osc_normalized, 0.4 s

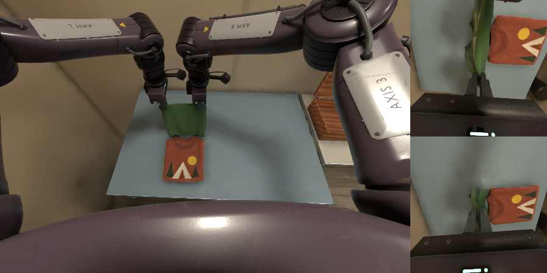R 559 -3 1016, 1 0 -100, -100 5 -1, 7. L 565 140 1016, 1 0 -100, -100 5 -1, 6. Base. Camera 126 -2 1516, 50 -2 -86, -5 -100 0

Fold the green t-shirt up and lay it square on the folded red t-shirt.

[-0.132, 0.005, -0.029, -0.006, -0.033, 0.004, 0.92, -0.137, 0.006, -0.027, -0.001, -0.032, 0.010, 0.92, 0.000, 0.000, 0.000]
